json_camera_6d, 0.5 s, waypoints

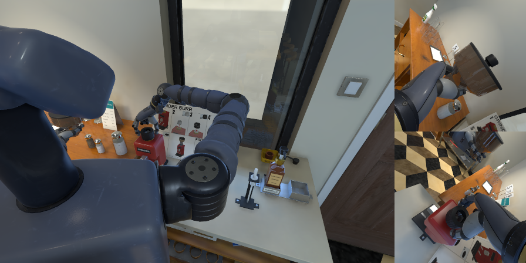R -232 3 885, 0 80 60, -100 3 -3, 66, tips 15 6 124, 24 87 125, 6 87 125, -10 40 66, -22 39 60. L -497 -21 799, 47 -49 74, 88 24 -40, 18, tips 18 -38 124, 24 -80 129, 3 -63 127, -13 -113 120, -31 -111 98. Base. Camera 763, 0 -80 -59
{"right": {"position": [-0.232, 0.003, 0.885], "rotation": [0.043, 0.597, -0.801, -0.999, 0.028, -0.033], "gripper": 0.066, "thumb": [0.015, 0.006, 0.124], "index": [0.024, 0.087, 0.125], "middle": [0.006, 0.087, 0.125], "ring": [-0.010, 0.040, 0.066], "little": [-0.022, 0.039, 0.060]}, "left": {"position": [-0.497, -0.021, 0.799], "rotation": [-0.016, -0.838, -0.545, 0.883, 0.244, -0.401], "gripper": 0.018, "thumb": [0.018, -0.038, 0.124], "index": [0.024, -0.080, 0.129], "middle": [0.003, -0.063, 0.127], "ring": [-0.013, -0.113, 0.120], "little": [-0.031, -0.111, 0.098]}, "base": [0.000, 0.000, 0.000]}

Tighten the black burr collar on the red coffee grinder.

{"right": {"position": [-0.233, 0.003, 0.884], "rotation": [0.871, 0.289, -0.398, -0.492, 0.523, -0.696], "gripper": 0.066, "thumb": [0.015, 0.006, 0.124], "index": [0.024, 0.087, 0.125], "middle": [0.006, 0.088, 0.125], "ring": [-0.010, 0.040, 0.066], "little": [-0.021, 0.039, 0.060]}, "left": {"position": [-0.498, -0.021, 0.799], "rotation": [-0.015, -0.838, -0.545, 0.883, 0.245, -0.401], "gripper": 0.003, "thumb": [0.021, -0.057, 0.118], "index": [0.022, -0.069, 0.128], "middle": [0.003, -0.059, 0.126], "ring": [-0.014, -0.113, 0.120], "little": [-0.031, -0.112, 0.097]}, "base": [0.000, 0.000, 0.000]}
